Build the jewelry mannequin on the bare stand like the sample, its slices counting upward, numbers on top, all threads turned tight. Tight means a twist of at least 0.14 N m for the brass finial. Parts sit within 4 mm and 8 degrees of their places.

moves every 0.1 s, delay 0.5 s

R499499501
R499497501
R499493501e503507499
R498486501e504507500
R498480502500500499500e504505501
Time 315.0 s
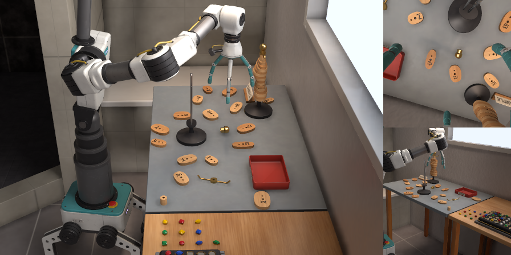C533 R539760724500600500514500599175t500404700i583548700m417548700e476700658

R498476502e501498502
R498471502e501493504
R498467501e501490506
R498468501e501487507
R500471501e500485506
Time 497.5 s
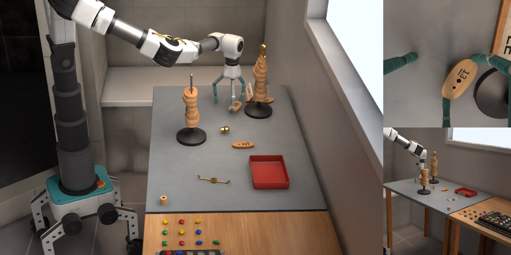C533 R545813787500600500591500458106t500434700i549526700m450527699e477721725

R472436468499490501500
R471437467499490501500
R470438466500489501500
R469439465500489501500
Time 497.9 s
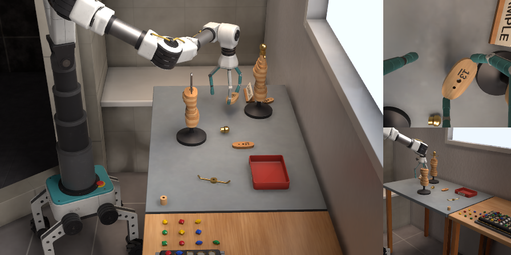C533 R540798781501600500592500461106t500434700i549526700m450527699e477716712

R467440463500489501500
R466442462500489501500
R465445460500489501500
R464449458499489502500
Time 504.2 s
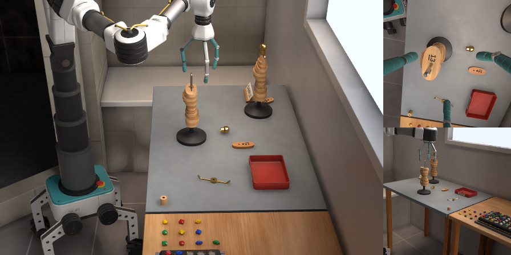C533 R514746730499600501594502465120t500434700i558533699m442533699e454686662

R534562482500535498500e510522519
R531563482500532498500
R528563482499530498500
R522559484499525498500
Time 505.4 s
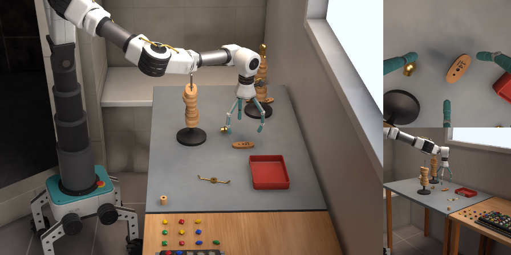C533 R553802719499600500510500400120t500434700i558533699m442533699e469710687

R498509501t500505500i493496501m507496501
R497518502499501499500t500516500i479488500m520488500
R497523502t500503500i496498500m504498500
R497522502t500495500i506504500m494504500
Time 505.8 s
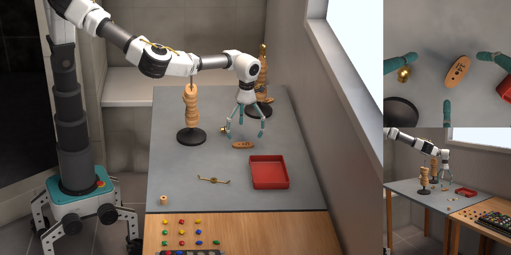C533 R554806718499600500507500400120t500434700i558533699m442533699e469712688

R498516501i512507500
R498509500
hold
hold
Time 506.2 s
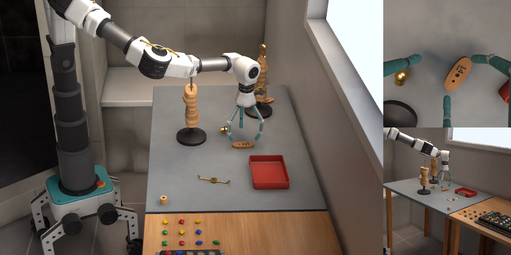C533 R554810718500600500506500400091t500445700i544525700m456525700e469713689

hold
Ri490494500m510494500
hold
hold
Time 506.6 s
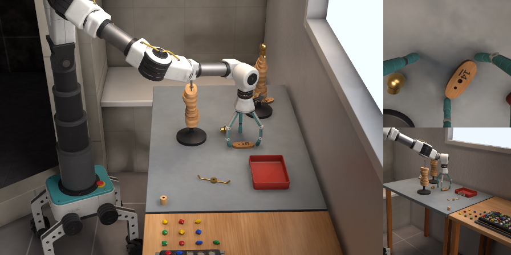C533 R553816718500600499506499400113t500436700i555531700m446532700e468716691

Ri492497500m507497499
Ri488496499m511496498
Ri484496499m513496498
Ri481496498m515497498
Ri478496498m518498499
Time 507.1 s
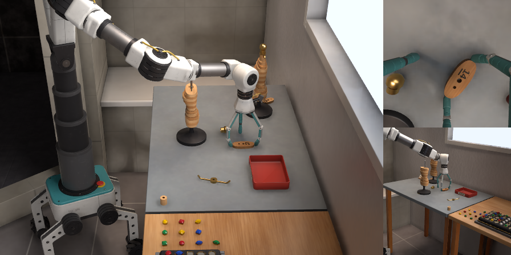C533 R553816718500600500506499400104t500436700i549527700m451527700e468716691

Ri476497498m521499499
hold
hold
R498493502
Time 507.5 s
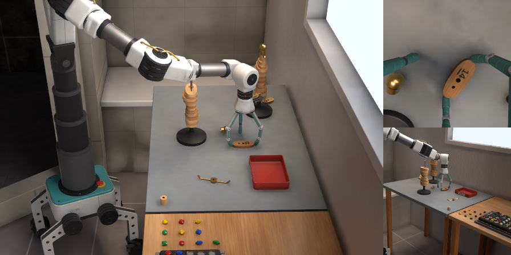C533 R553816718500600500506500400102t500436700i548525699m452525699e468716691

R496486503500499500500e502493497
R493474506500496500500
R488463509500491500500
R483451513500484500500
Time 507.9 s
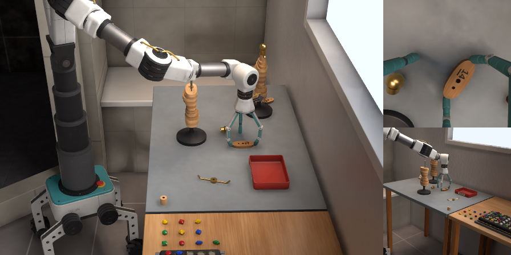C533 R553816718500600500506500400102t500436700i546526699m451527699e468716691

R479442517500478500500
R476438519500474500500
R474437519500471501500
R472437518500469501500e496473482
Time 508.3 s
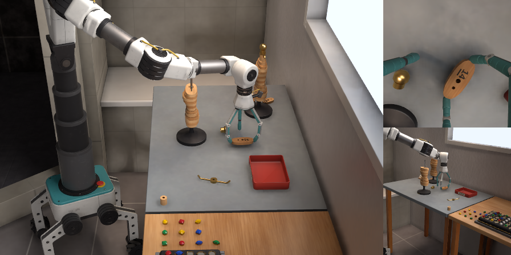C533 R552811720500600500508500400102t500436700i546526699m451527699e468714689

R471437517500467501500
R469437516500466501500
R467438514500465501500
R465439510500465501500
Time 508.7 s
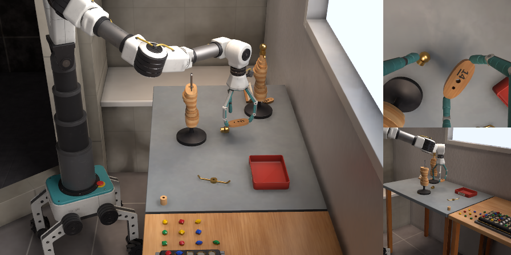C533 R546792725501600500534499406102t500436700i546526699m451527699e466707680

R462441507500466501500
R458443502500467501500
R454447497500468501500
R448456490500470501500
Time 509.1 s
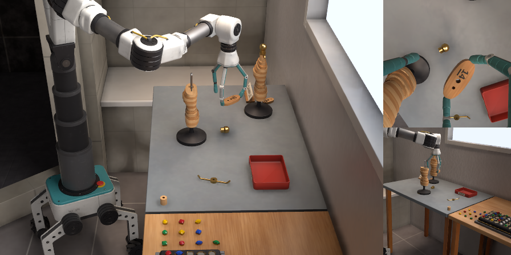C533 R534767732501600500572499431102t500436700i546526699m451527699e463696672

R445465486500472501500
R446479485500477501500
R451491487500482501500
R463500492500488501500
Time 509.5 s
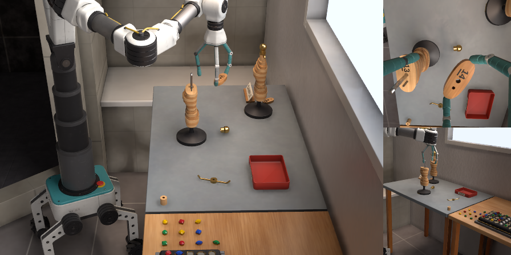C533 R523750733501600500592499461102t500436700i546526699m451527699e460690668

R476503497500493501500
R487503500500496501500
hold
hold
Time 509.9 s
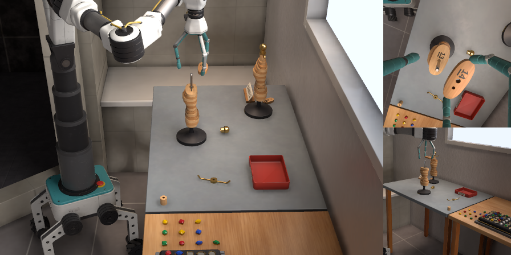C533 R504739729501600500600499493102t500436700i546526699m451527699e450682658

hold
hold
R498499501
R497501502500501499500
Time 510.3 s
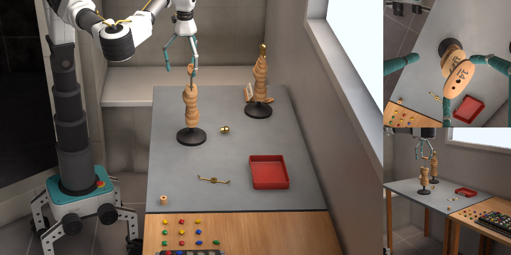C533 R496740727501600500600499503102t500436700i546526699m451527699e443679653

R496503502500501498500
R497504501
R498504500
R499504501
R499504501
R498504501
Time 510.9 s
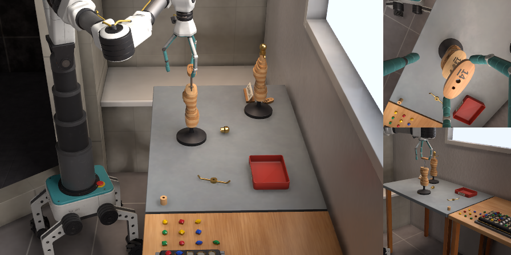C533 R496741727501600500600499502102t500436700i546526699m451527699e442678653

R498504501
R498505500
hold
R498502501
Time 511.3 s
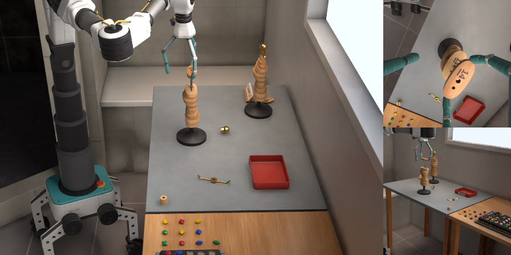C533 R496743727502600500600498502102t500436700i546526699m451527699e442678653

hold
hold
hold
R499503501
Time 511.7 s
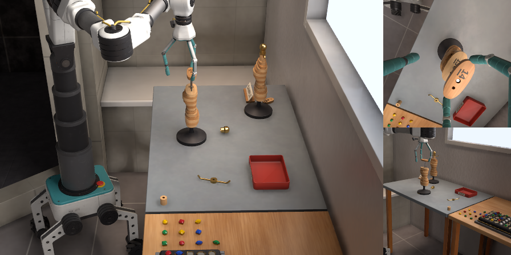C533 R496745727502600500600498502102t500436700i546526699m451527699e442679652

R499508500
R499515500
R498521500
R498524501
R498523501
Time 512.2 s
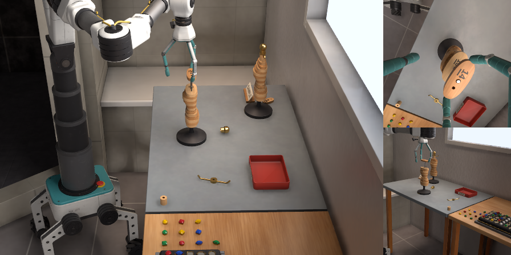C533 R496745727502600500600498502102t500436700i546526699m451527699e441679652

R499519501
R498514501
R498508501
hold
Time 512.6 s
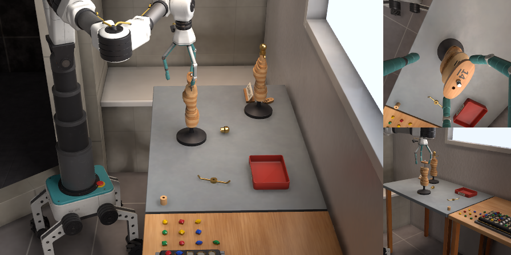C533 R496750727502600500600498502102t500436700i546526699m451527699e441679652

hold
hold
Ri499500500m503499500
R498499501m501500500
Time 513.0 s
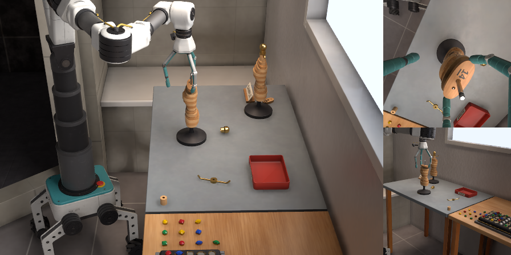C533 R496758727502600500600498502102t500436700i546526699m451527699e441680652

R497499501i500501500m500501500
Rt500498500i500501500m500501500
R497498500t500497500i501501500m499501500
R496498500t500497500i501501500m499501500
R493494500t500498500i502501500m498501500
R488488500t500499500
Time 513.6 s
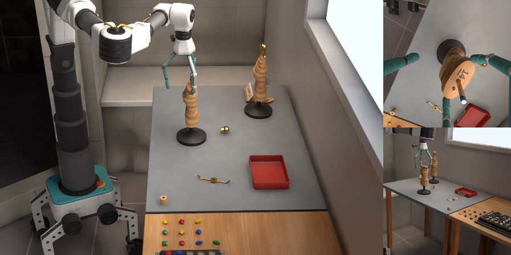C533 R496759727502600500600498502104t500436700i548526699m450527699e441680652

R481476499t500502500i503502500m496502500
R476464497t500503500i506504500m496503500
R479455494i505504500
R488452491m499501500
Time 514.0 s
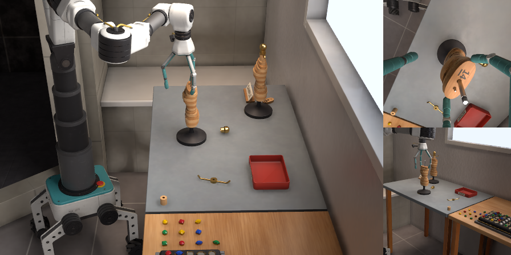C533 R495759727502600500600498502108t500433700i549527699m449528699e441680652

R503457492
R516467494
R526483503
R530498511500500501500
